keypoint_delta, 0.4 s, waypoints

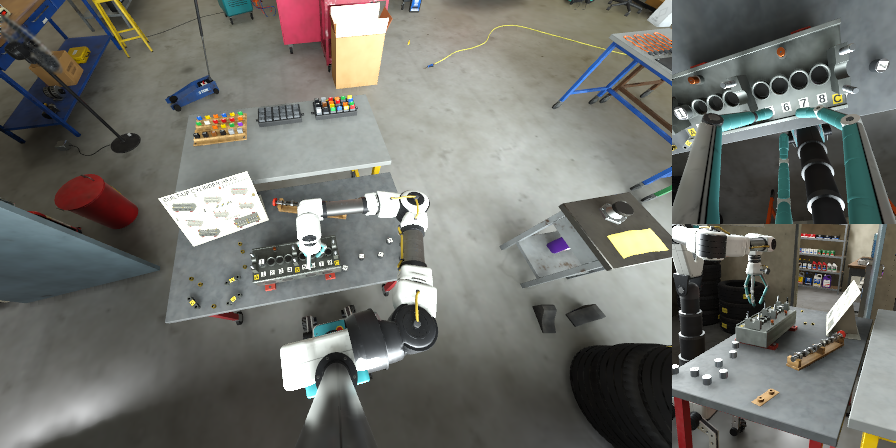R -111 948 319, -7 100 -1, 82 5 -57, 42, tips 0 -27 199, 24 14 199, -24 14 200. Base. Camera 1143, 0 89 46, 100 0 0

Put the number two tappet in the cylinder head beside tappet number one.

R661526494507501491508498510t500500500i500500500m500500500 B500500500
